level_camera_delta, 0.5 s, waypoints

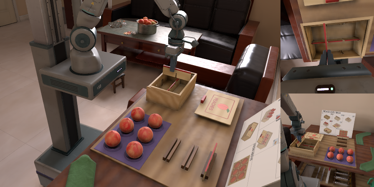R 171 498 993, 0 100 0, -49 0 -87, 3. Camera 1401, 2 54 84, 100 -4 0

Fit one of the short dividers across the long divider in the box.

R500525500500500501497
